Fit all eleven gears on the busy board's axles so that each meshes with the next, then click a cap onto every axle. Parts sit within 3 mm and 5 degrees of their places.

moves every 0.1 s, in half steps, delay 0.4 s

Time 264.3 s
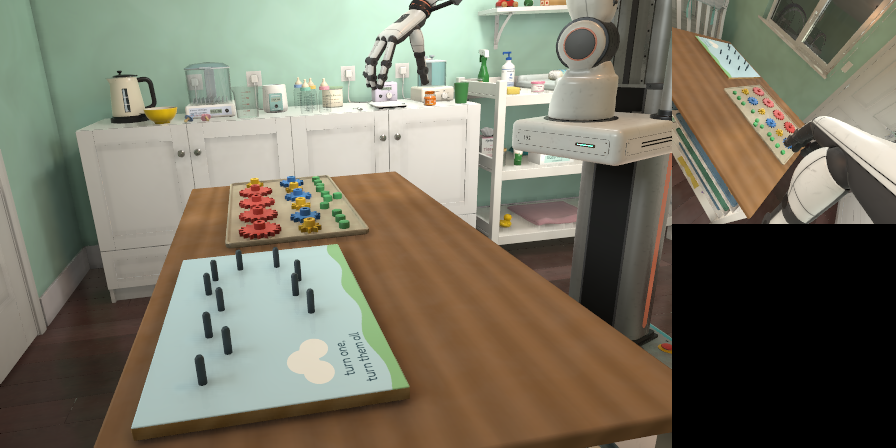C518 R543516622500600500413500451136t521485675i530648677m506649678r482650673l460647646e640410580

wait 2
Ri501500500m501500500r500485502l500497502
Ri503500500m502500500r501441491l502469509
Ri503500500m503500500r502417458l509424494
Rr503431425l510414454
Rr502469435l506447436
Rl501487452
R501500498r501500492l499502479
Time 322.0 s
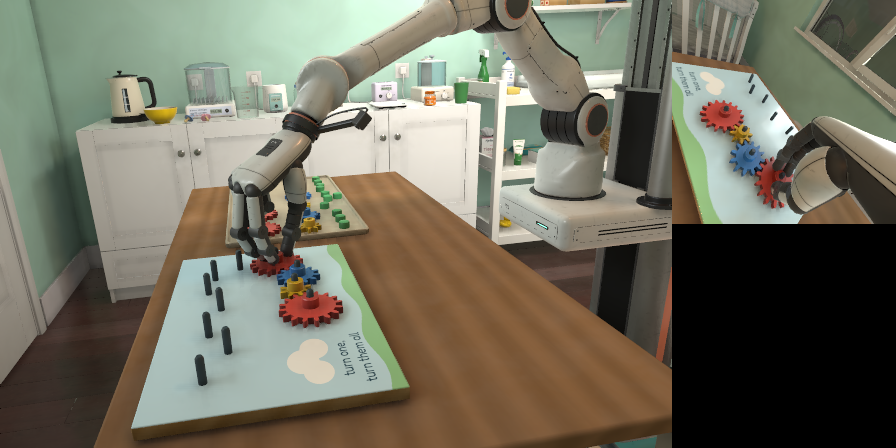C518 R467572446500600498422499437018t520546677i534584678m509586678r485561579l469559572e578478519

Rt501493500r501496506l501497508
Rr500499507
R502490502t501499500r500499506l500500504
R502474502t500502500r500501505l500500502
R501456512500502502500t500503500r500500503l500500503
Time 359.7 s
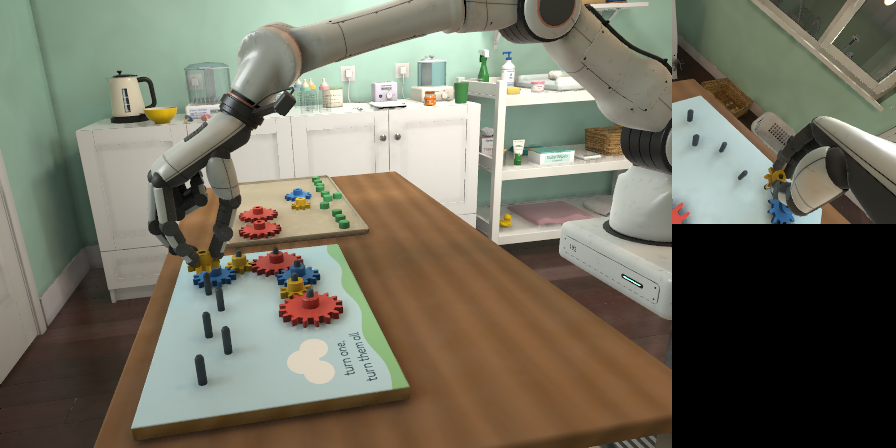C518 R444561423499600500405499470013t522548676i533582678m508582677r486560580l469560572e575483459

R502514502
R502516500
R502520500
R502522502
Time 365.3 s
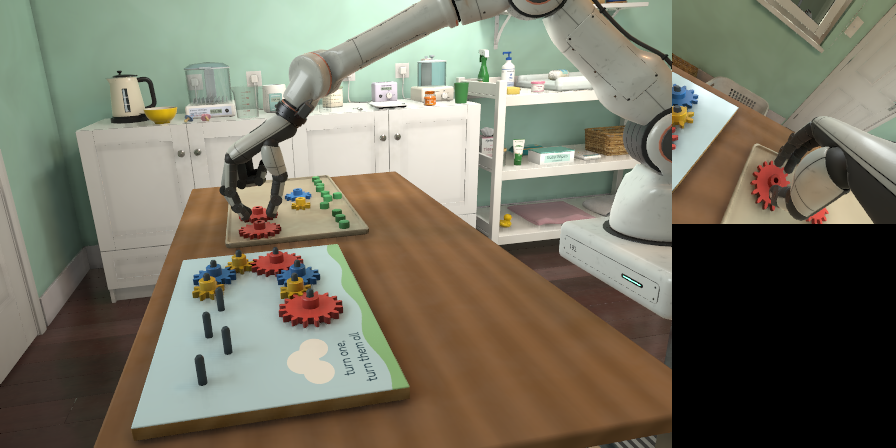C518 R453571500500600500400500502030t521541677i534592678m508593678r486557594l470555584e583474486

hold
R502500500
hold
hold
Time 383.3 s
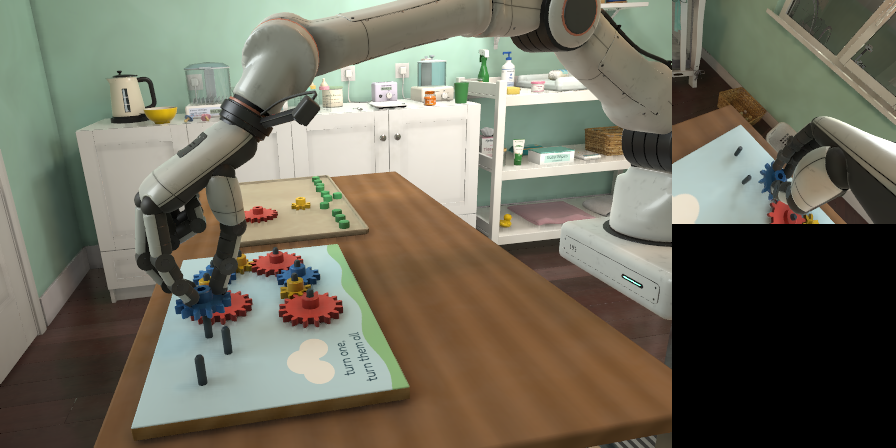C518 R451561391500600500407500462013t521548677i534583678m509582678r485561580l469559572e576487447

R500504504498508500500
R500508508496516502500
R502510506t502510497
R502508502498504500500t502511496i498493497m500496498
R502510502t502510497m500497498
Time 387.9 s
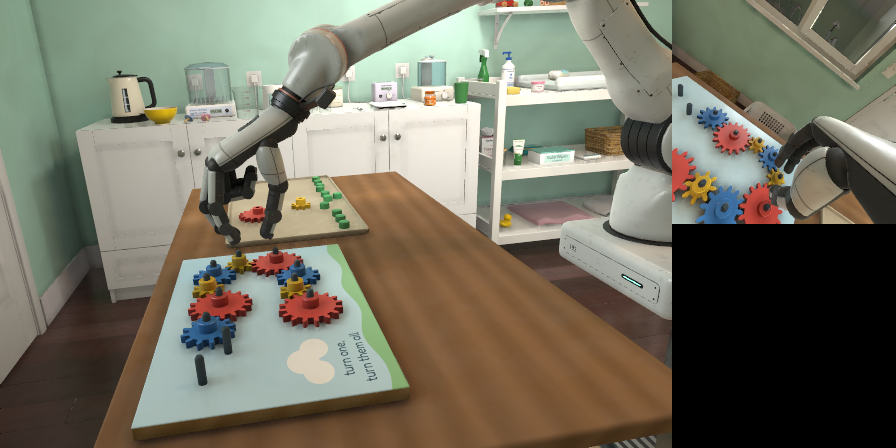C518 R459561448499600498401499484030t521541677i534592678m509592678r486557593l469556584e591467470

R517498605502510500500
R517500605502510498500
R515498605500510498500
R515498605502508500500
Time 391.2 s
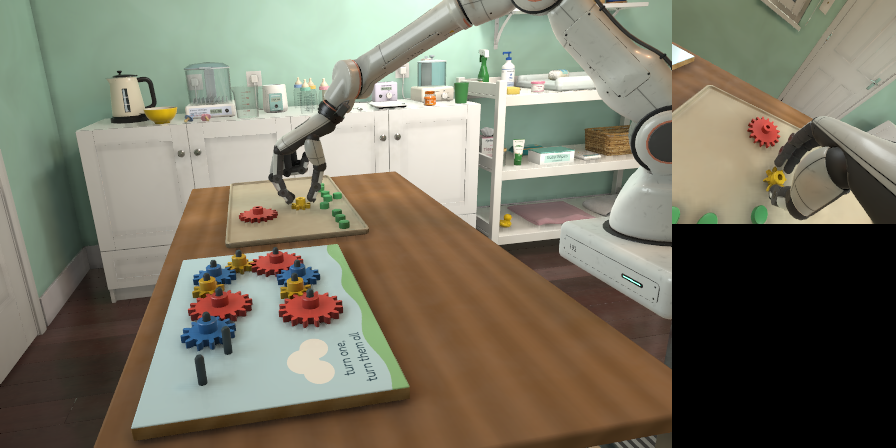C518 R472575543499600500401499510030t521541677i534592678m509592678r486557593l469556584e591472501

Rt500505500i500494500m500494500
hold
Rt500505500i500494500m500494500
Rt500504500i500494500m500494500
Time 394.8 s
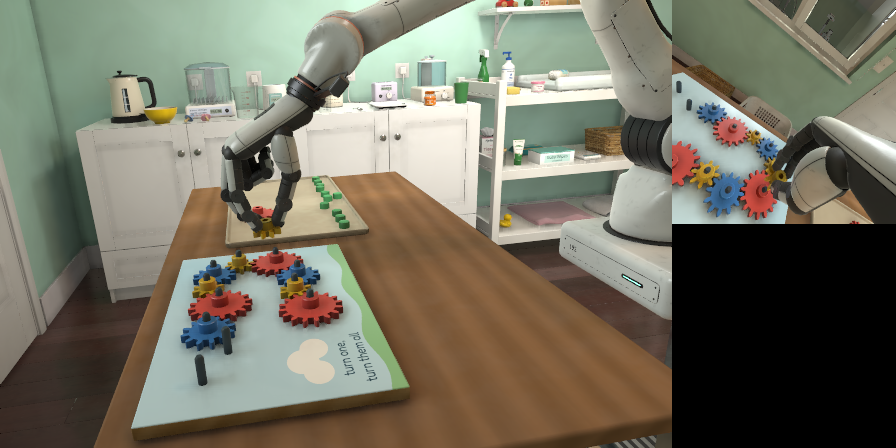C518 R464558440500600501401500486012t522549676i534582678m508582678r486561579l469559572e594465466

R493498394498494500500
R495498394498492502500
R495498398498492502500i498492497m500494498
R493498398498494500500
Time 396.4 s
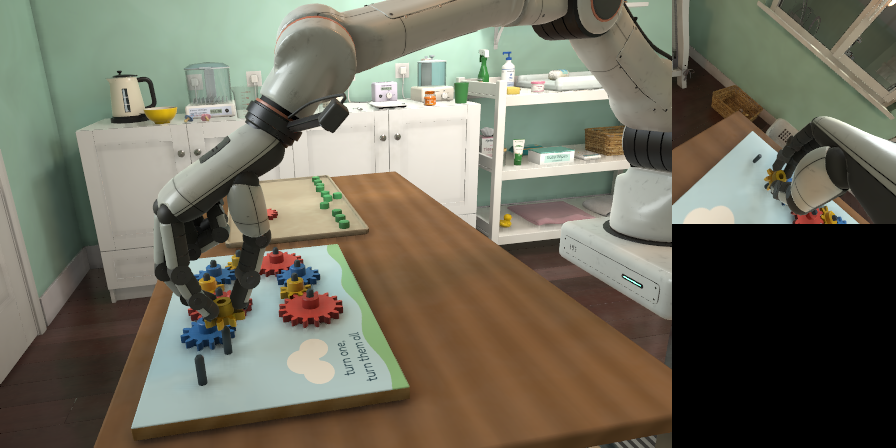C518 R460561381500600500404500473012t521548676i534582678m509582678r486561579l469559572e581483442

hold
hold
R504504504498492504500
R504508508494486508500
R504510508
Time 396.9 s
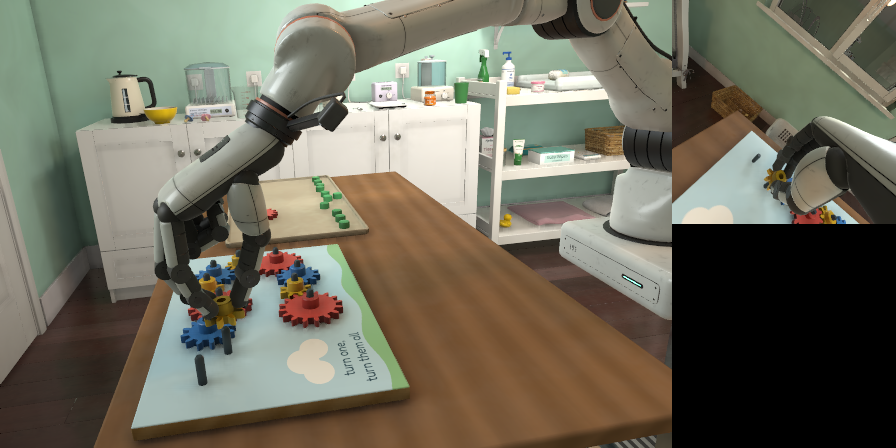C518 R459561382500600500404500473012t521548676i534582678m509582678r486561579l469559572e581483442

R502508504498498502500
R500510500
R500512502
R502516504
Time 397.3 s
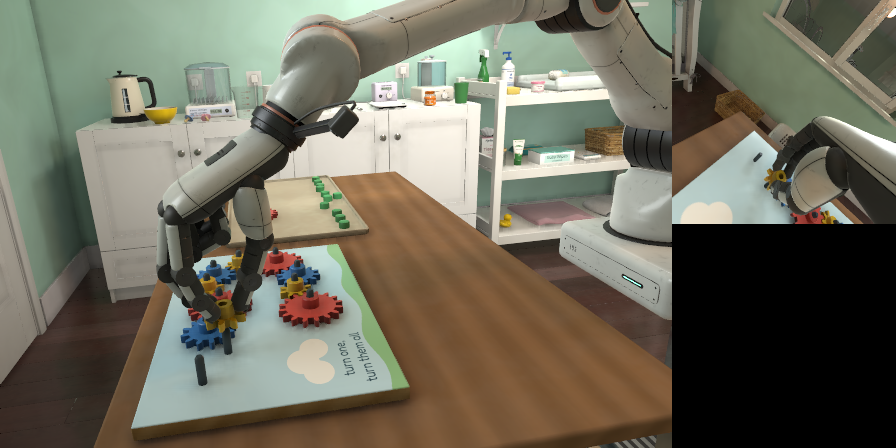C518 R460562382496600498406496467012t521548676i534582678m509582678r486561579l469559572e583480444

R502518504
R502520502
R502520502
R502518502
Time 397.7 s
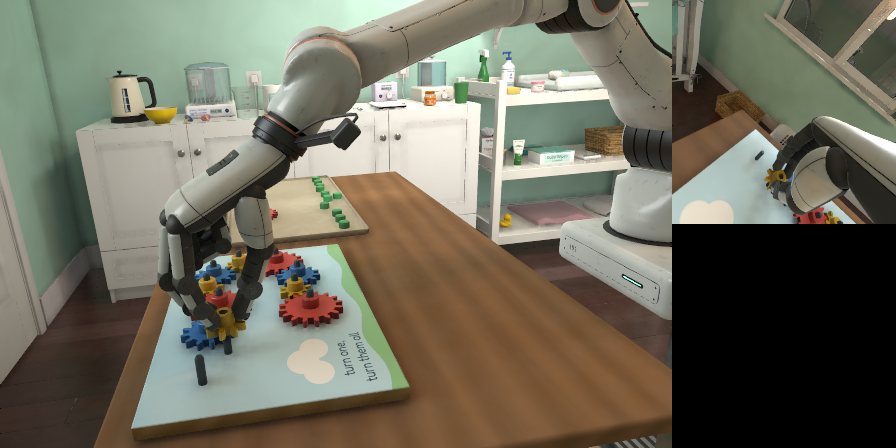C518 R459566382496600498406496467012t521548676i534582678m509582678r486561579l469559572e582481444

R502514502
R502508502
R502504502
R502502502
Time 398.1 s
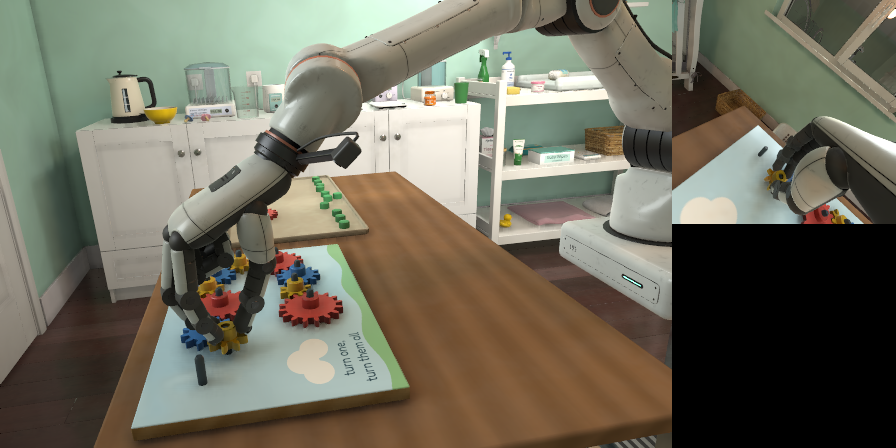C518 R459570382496600498406496467012t521548676i534582678m509582678r486561579l469559572e582482444

hold
hold
hold
Rt500507498i499496499m500497499
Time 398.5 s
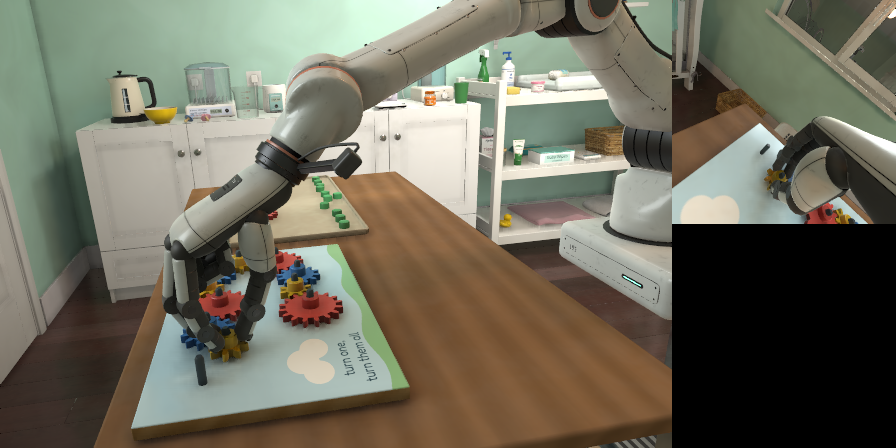C518 R459572382496600498406496467012t521548676i534582678m509582678r486561579l469559572e581482444

Rt500499500i500499500m500499500
Ri500501500m500501500
Rt500499500i500502500m500502500
Rt500498500i500502500m500502500
Rt500497500i500503500m500503500
Rt500494500i500508500m500509500r500497504l501498504
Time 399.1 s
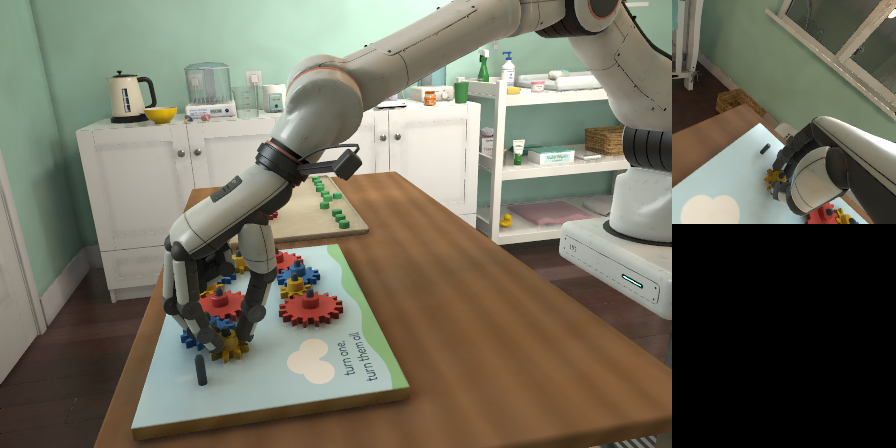C518 R459572382496600498406496467015t521547676i534583678m509583678r486561579l469559572e581482444

Rt500496500m500508499r500496505
Rm500505500r500497509l501497508
Ri500501500r500499506l500499505
R500488502l500499503
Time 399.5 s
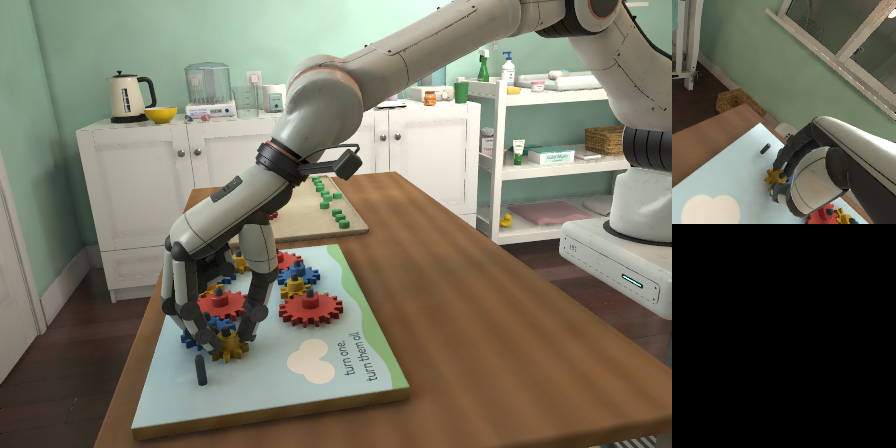C518 R460572382496600498406496467023t521543676i534587678m509588678r486560580l469559573e581482444

R502472502r500500503l501500502
R501456514r500500503l501500502
R498446538500502500500r500500503l501500502
R495454568500506500500r500500503l500500503
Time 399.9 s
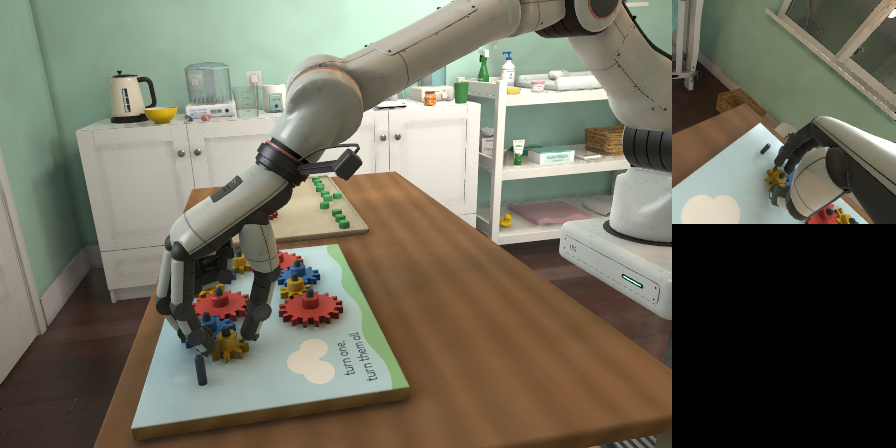C518 R459572382496600498406496467030t521541676i534592678m509593678r486557589l469556580e581482444

R494476594500510500500
R493494610500512498500
R491498613500512498500
R491496611500512498500
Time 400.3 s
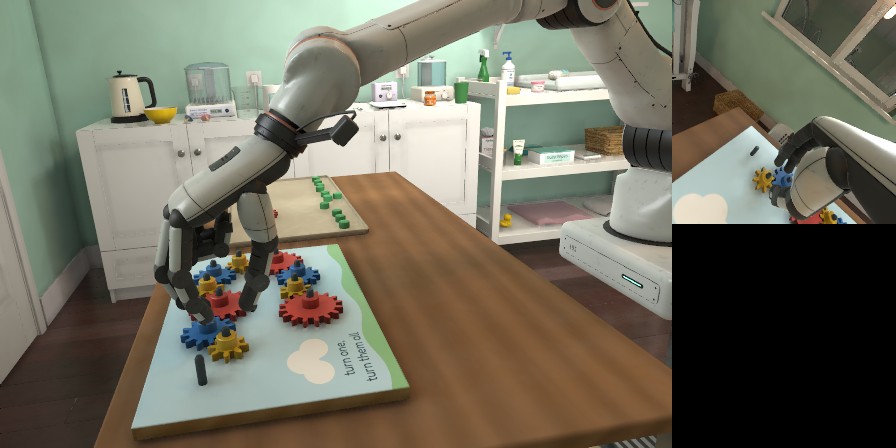C518 R459562390496600498405495469030t521541676i534592678m509593678r486557592l470556583e584478448

R493498610502512498500
R493498610502512498500
R493498610502512498500
R491496611502514500500
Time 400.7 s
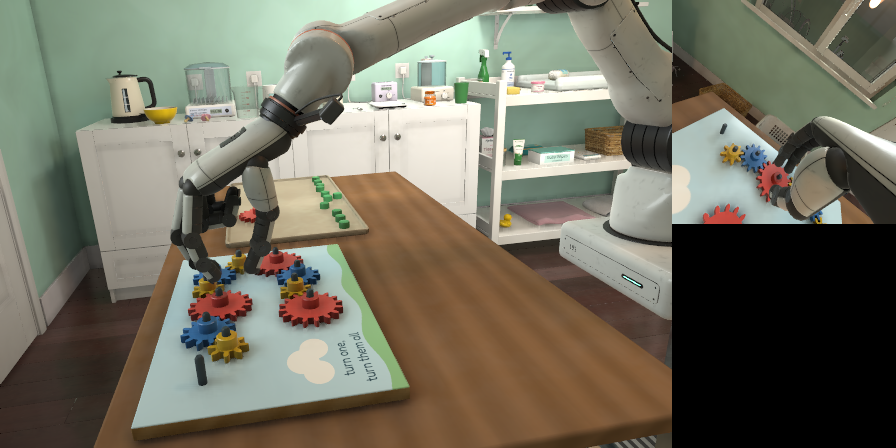C518 R457561414496600497403496477030t521541676i534592678m509593678r486557594l469556584e586472457

R493498610502514500500
R493500610502514498500
R493498610502514498500
R491498609502514498500
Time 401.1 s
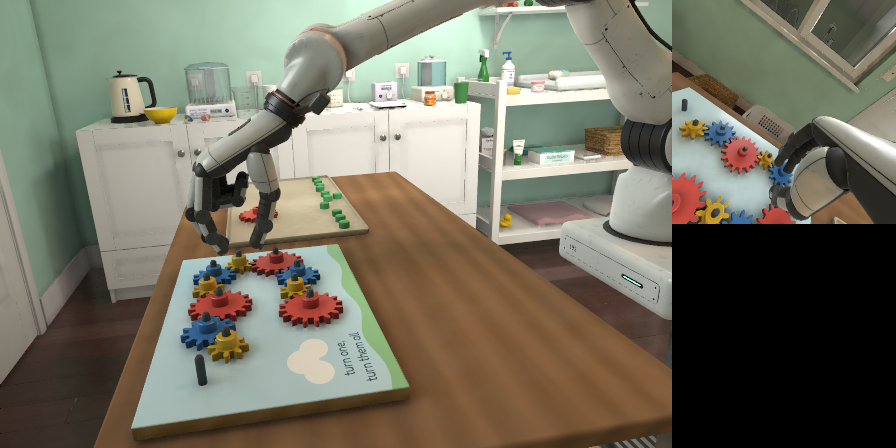C518 R455561438497600498401497487030t521541676i534592678m509593678r486557594l469556584e588470465

R491498611502514500500
R493498610502514500500
R493498610502514498500
R493498610502514498500
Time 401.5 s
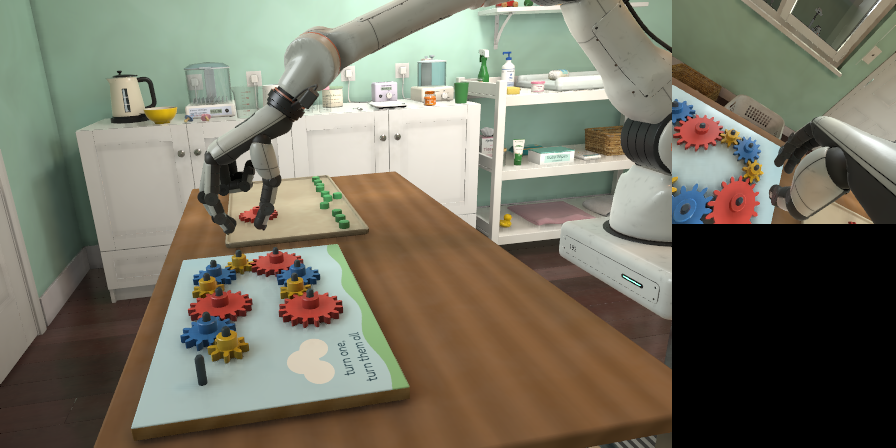C518 R453561462498600499400498497030t521541676i534592678m509593678r486557594l469556584e587470472

R493500608502514500500
R491498611502514500500
R491498609502512500500
R493500608502512500500
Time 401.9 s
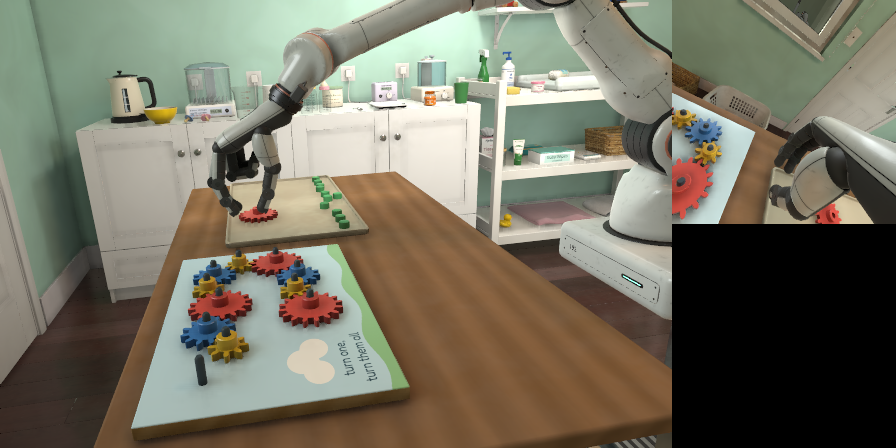C518 R452561486499600499400499508030t521541676i534592678m509593678r486557594l469556584e585471480

R493502606502512500500
R494512592502510500500
R495526570502508500500
R498532544
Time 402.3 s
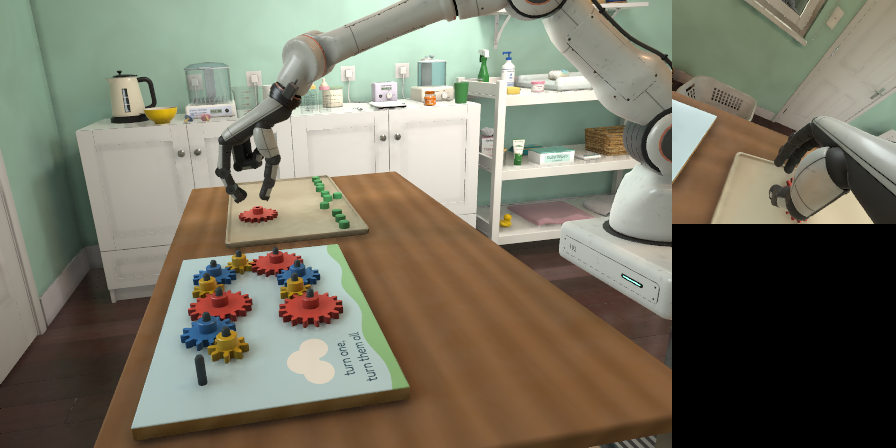C518 R450561510500600499402500517030t521541676i534592678m509593678r486557594l469556584e582475488

R501528520502502502500
R502518504502502502500
hold
hold
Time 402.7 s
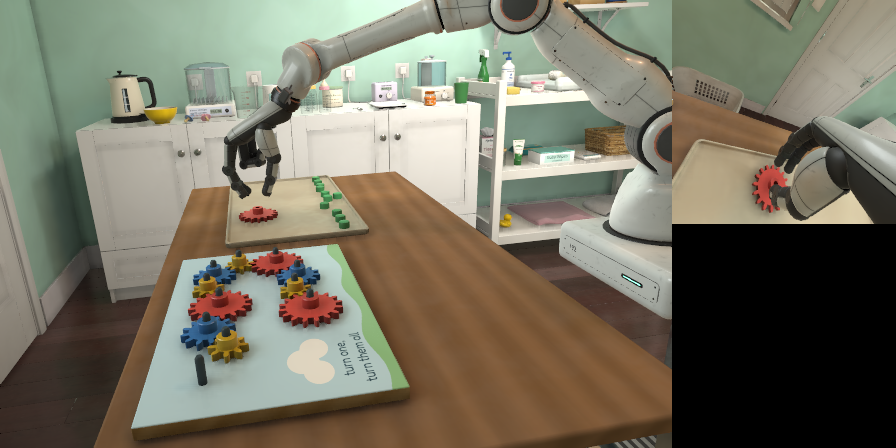C518 R449567526501600499403501523030t521541676i534592678m509593678r486557594l469556584e578481494

hold
hold
hold
R502498496
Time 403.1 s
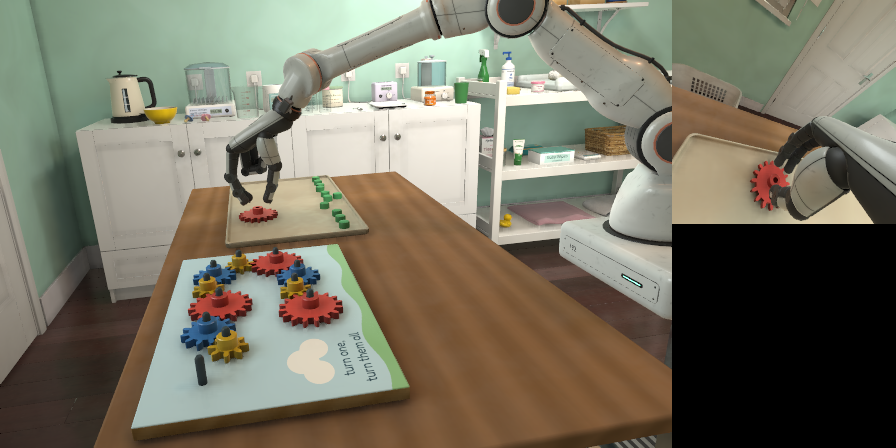C518 R449569527500600500403500524030t521541676i534592678m509593678r486557594l469556584e578481494

hold
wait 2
R502512502
R504524506500500502500
R504526504
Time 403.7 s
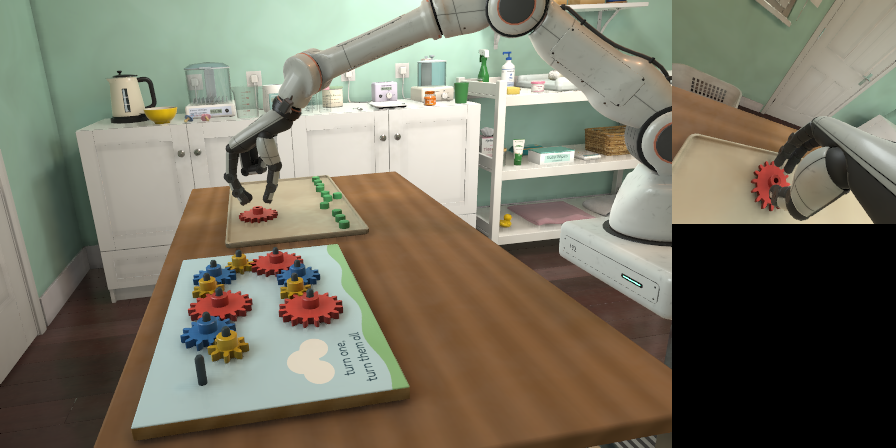C518 R449569527500600500403500524030t521541676i534592678m509593678r486557594l469556584e578481494

R502516502
R500510498
R502504500
R502500500
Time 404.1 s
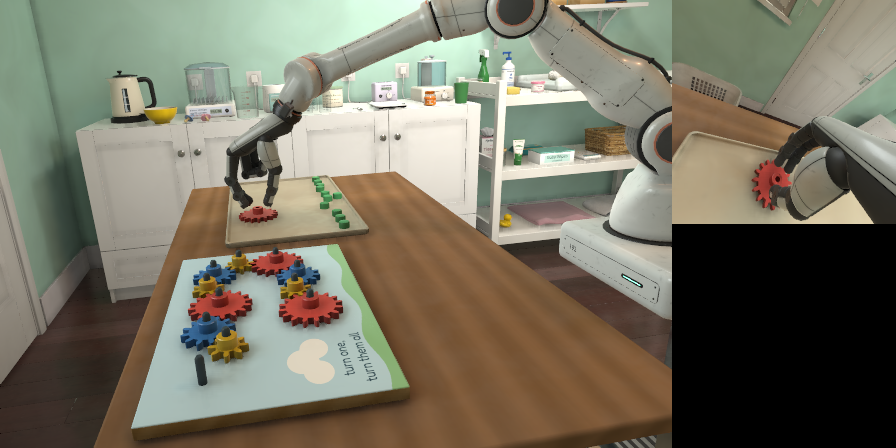C518 R449573528499600500403499524030t521541676i534592678m509593678r486557594l469556584e578482494

hold
R502500498
hold
Rt500502500i500497500m500497500
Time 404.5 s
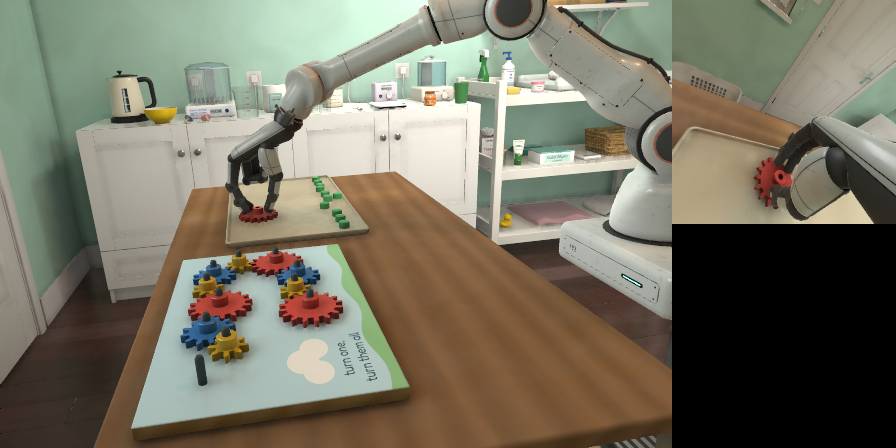C518 R449575528499600500403499524030t521541676i534592678m509593678r486557594l469556584e577482494

Rt501504500i500495500m500494500
Ri500495500
Rt500504500i499494500m500494500
Rt500504500i499494500m500494500
Rt500504500i500494500m500494500
Rt500504500i500500499m500501499
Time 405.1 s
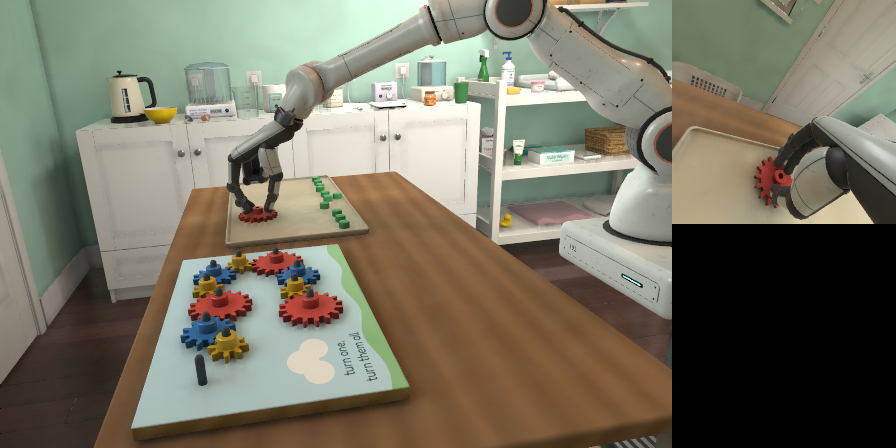C518 R449575527499600500403499524023t521544676i534588678m509588678r486557594l469556584e577482494

Rt500502499i500498499m500498499
Rt501507498i499496499m500495498r500500498l501500498
Rt501512496i499492498m500491497r500500496l501501496
R502496500t501514496i498492498r500500496
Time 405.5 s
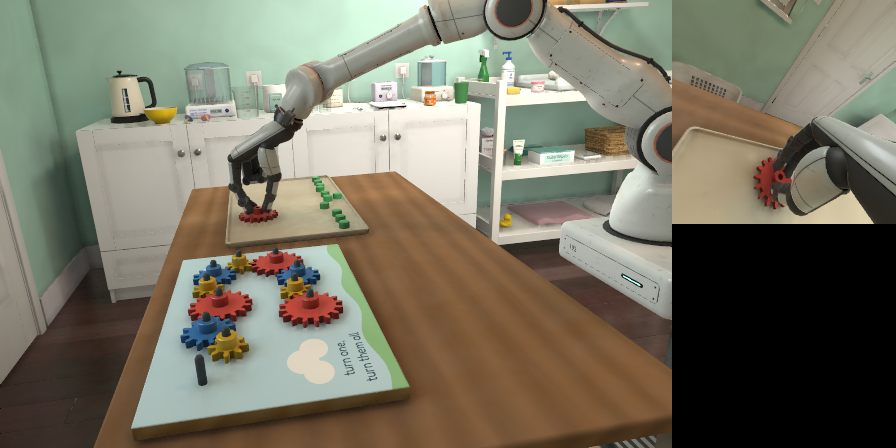C518 R449575527499600500403499524016t521546677i534583678m509583679r486557594l469556584e577482494

R502482500t501514496r500500496l501501496
R502464498m500493497r500500496l501501497
R502438490r500500496l500501497
R503426474500496500500r500501496l500501497
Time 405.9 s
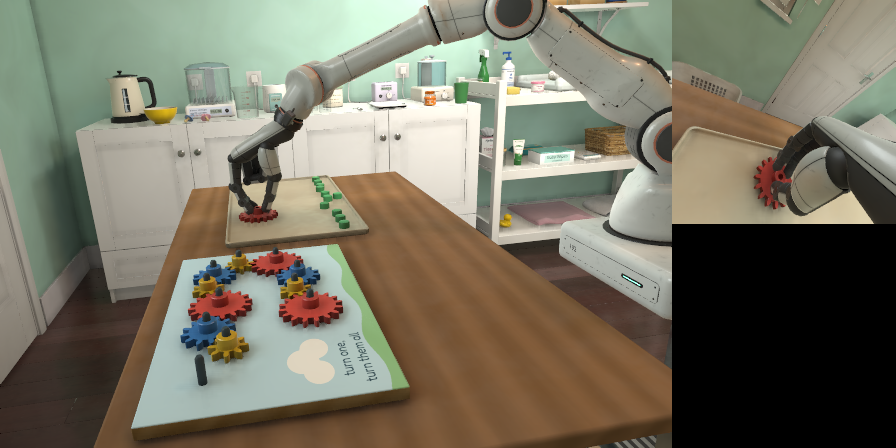C518 R449575527499600500403499524013t521548676i534582678m509582678r486557590l470557581e577482494

R503434444500492500500
R506454416500490500500r500501496l500501497
R507474398500488500500
R507486396500486500500r499501497l500501497
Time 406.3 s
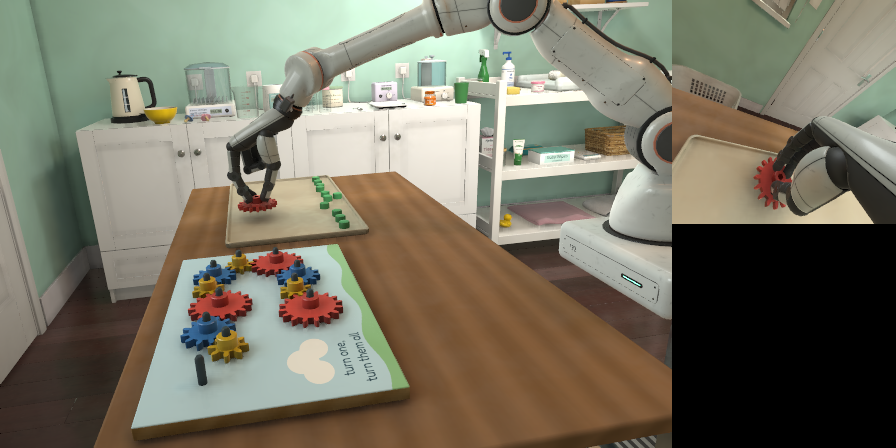C518 R449564525499600500403499523013t521548676i533582678m509582678r486558585l470558577e580479493

R507496394500486498500
R507498394500486498500r499502498
R505496394498486500500
R507498394498486500500
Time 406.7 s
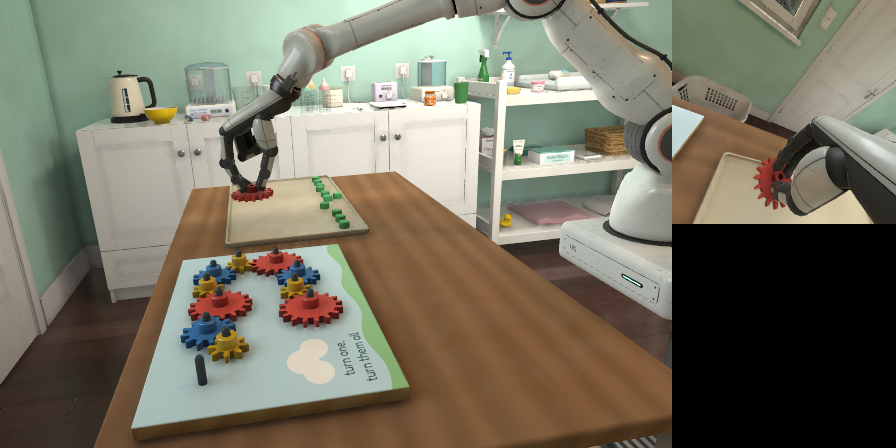C518 R450557504498600500401498514013t521548676i533582678m509582678r486558581l469559574e584473485

R507498394498484498500
R507498394498484498500
R505498394498484500500
R507498394498484500500
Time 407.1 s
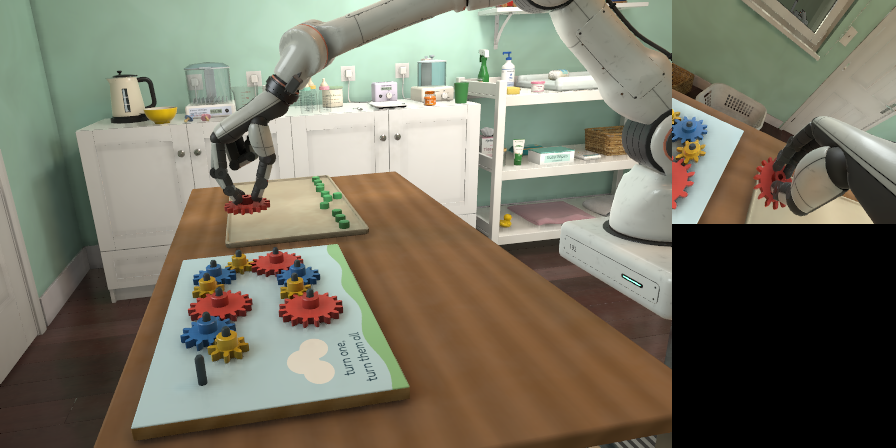C518 R451557481499600501400499504013t521548676i533582678m509582678r486560580l469560572e585471478

R507498396500484500500
R507498396498484500500
R507498394498484500500
R507496394498484500500
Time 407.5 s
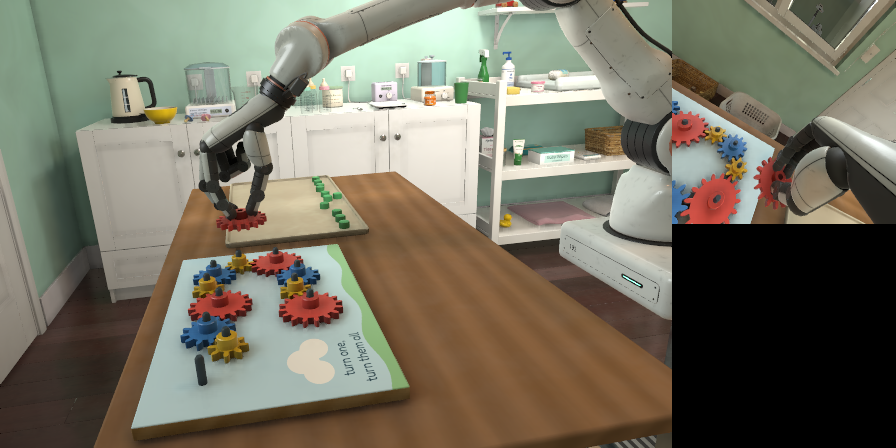C518 R452557458500600500400500491013t521548676i533582678m509582678r486560580l469560572e585471471

R507498394498484500500
R505498396498486500500
R505498396498486500500
R507498396498484500500
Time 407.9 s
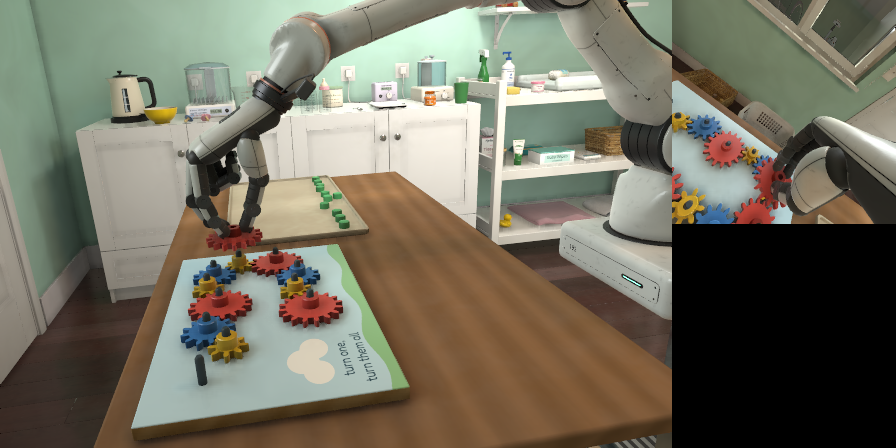C518 R453557434500600501402500479013t521548676i533582678m509582678r486560580l469560572e584473463

R507498396498484500500
R505498398498486502500
R505498398498486502500
R507496396498486500500
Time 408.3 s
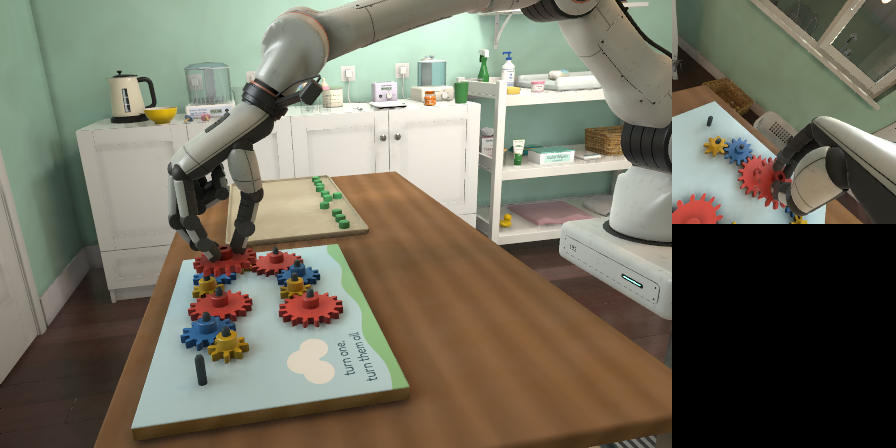C518 R454557411500600501405500468013t521548676i533582678m509582678r486560580l469560572e581478455

R507498398498488500500
R505500402498490500500
R504502420498490500500
R503506438498492502500
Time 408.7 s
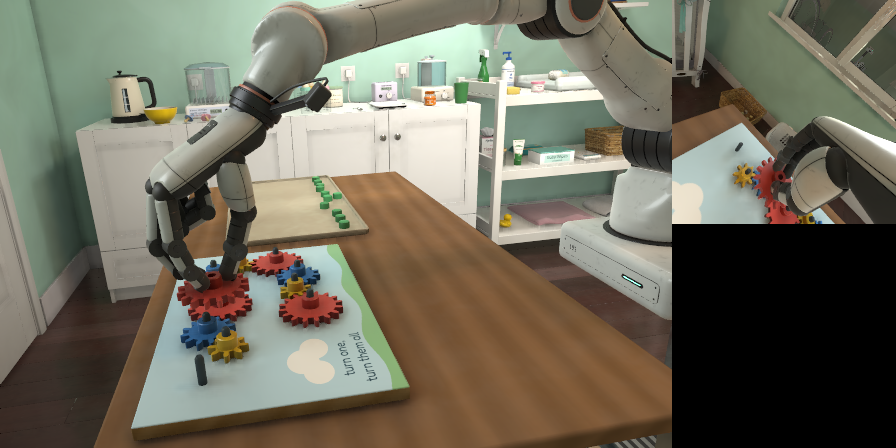C518 R454557388500600501409501458013t521548676i533582678m509582678r486560580l469560572e578485446

R502510462498496502500
R503510482
R500506498
R500500502
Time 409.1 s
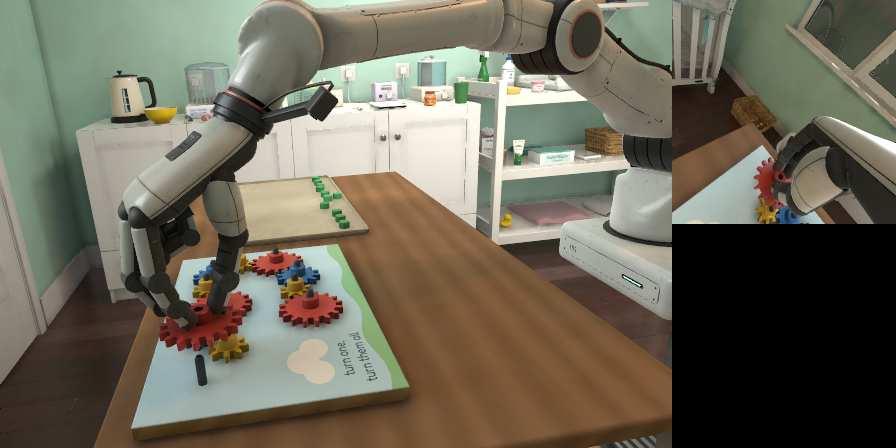C518 R455559369500600501412501452013t521548676i533582678m509582678r486560580l469560572e573497437

R500498502498500500500
R502496502
R502498504
R500502506496496500500
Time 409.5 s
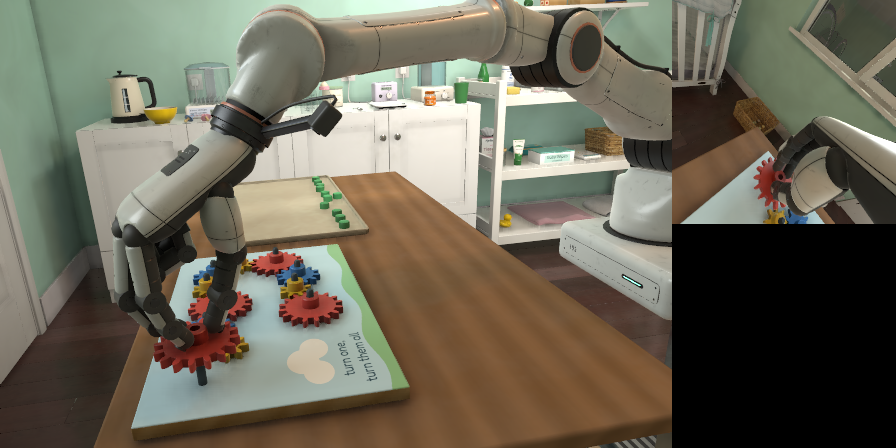C518 R455561367500600501413500451013t521548676i533582678m509582678r486560580l469560572e573499436

R500506510492494500500
R500508510494496500500
R500508504
R502510502
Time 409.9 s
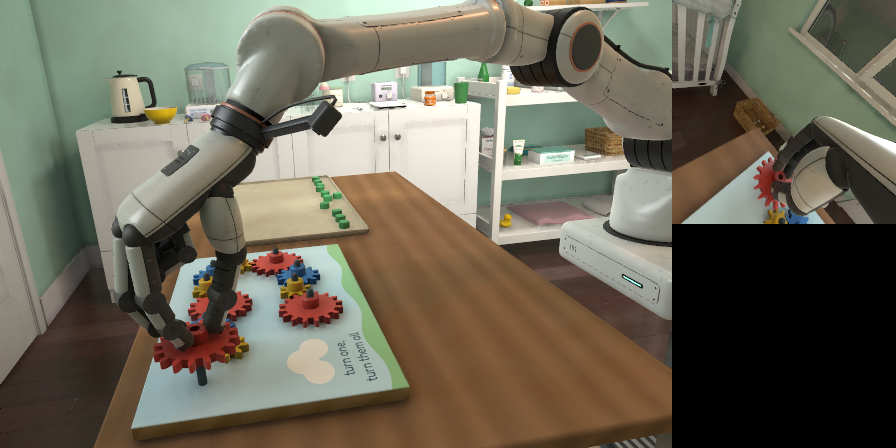C518 R455561367500600499413500450013t521548676i533582678m509582678r486560580l469560572e573499437

R502512502
R502512502
R502518502
R502520502
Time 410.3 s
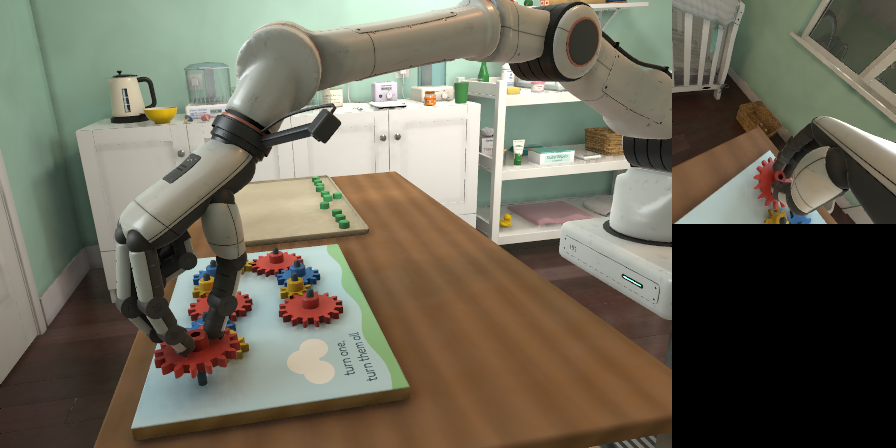C518 R455564367500600497414498449013t521548676i533582678m509582678r486560580l469560572e573497438

R502520502
R502516502
R502512502
R502508502
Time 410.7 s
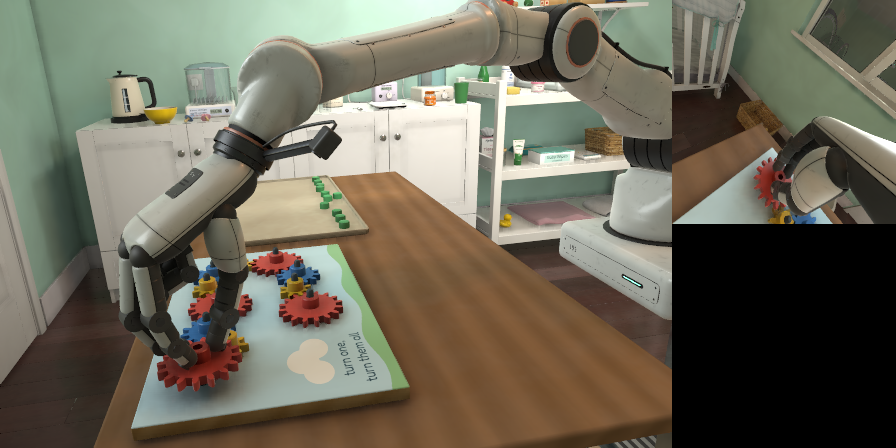C518 R455568368500600497414498449013t521548676i533582678m509582678r486560580l469560572e573498438

R502504502
R500502502
hold
R502498502
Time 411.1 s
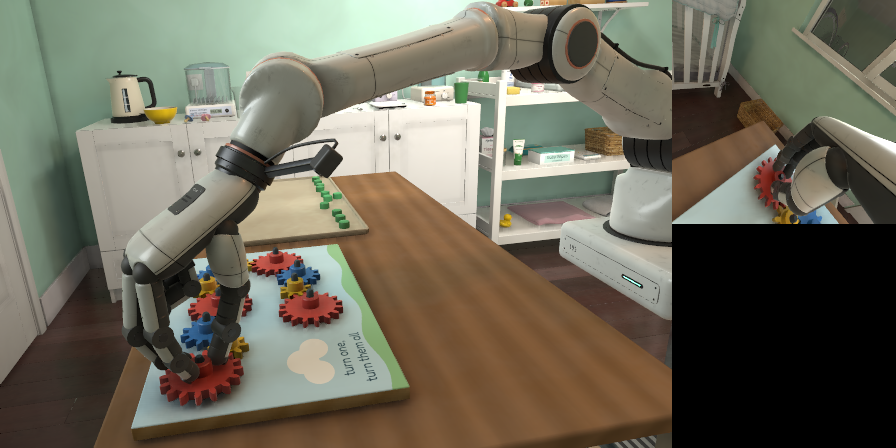C518 R455571368500600497414498449013t521548676i533582678m509582678r486560580l469560572e573498438

hold
Rt501511497i499495498m499495498r500501499
Rt500504499i500498499m500498499
R502496502t500499500i500501500m500501500r500499500
Rt500499500i500501500r500499500
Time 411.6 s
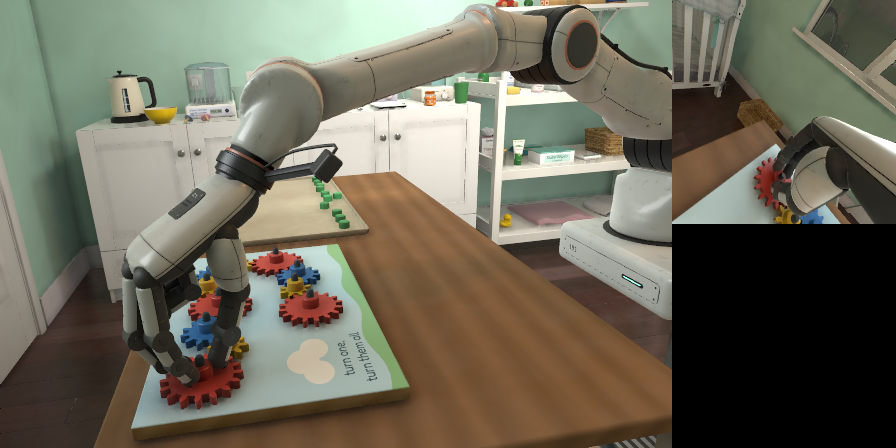C518 R455572367500600497414498449013t521548676i533582678m509582678r486560580l469560572e573498438

Rt500498500i500502500m500502500
Rt500498500i500502500m500502500
Rt500495500i500507500m500507500r500500502l500499502
Rt500496500r500497504
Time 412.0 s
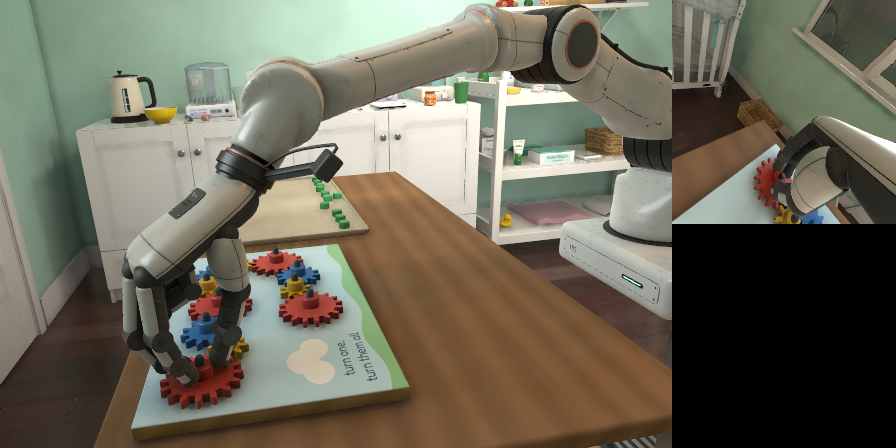C518 R455572367500600497414498449016t521546676i534583678m509583678r486560580l469560572e573498438

Rt500499500i500504500r500498508l501497507
Rm500501500r500499506l501499504
R500494502r500500504l501498507
R500480502r500500503l501499506
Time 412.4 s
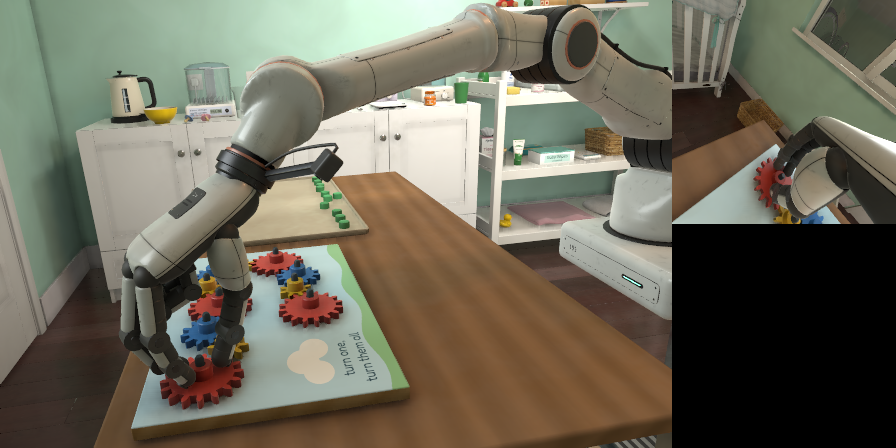C518 R455572367500600497414498449026t521542676i534589678m509589678r486559582l469559574e573498438

R502466506r500500503l501498504
R509452526500502500500r500500503l500500502
R516450549500506500500r500500503l500500501
R524462577500508500500r500500503
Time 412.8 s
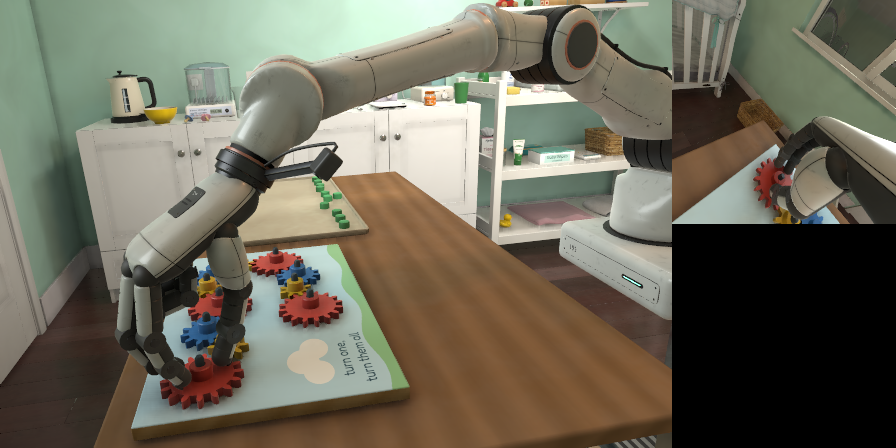C518 R455570367500600497414498449027t521542676i534590678m509590678r486557589l470556582e573498438

R531484597500510500500
R535496604502512498500
R535498606502512498500
R533498605502512498500
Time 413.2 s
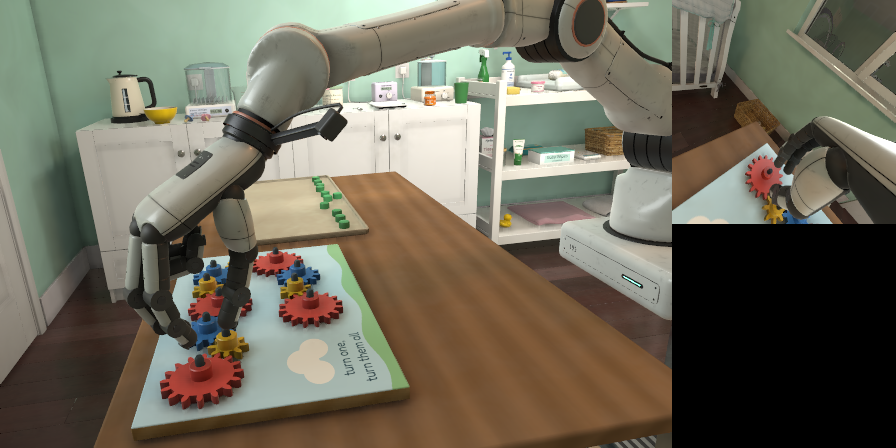C518 R458561377499600496412498452027t521543676i534590678m509590678r486557593l470556584e578486443

R533498605502512498500
R533498605504514498500
R533498605504514498500
R533498605502514498500
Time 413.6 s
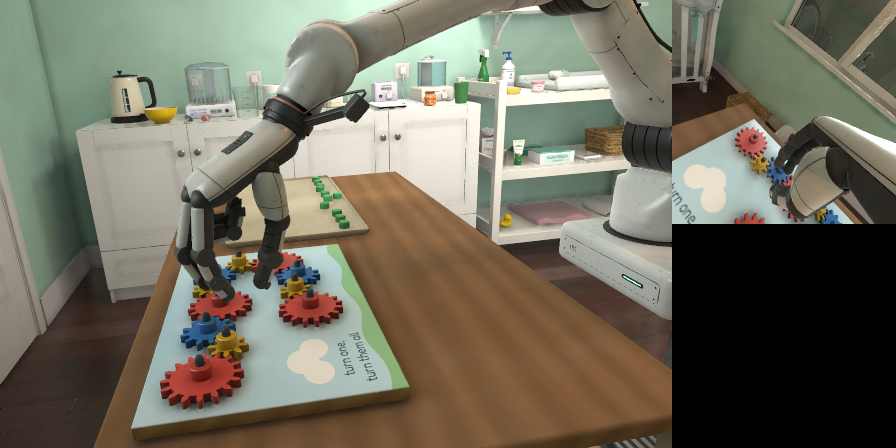C518 R465561400499600496408497460027t521543676i534590678m509590678r486557594l470555584e588472454

R533498605502514498500
R531498603504514498500
R531500603504514496500
R533498605504514498500
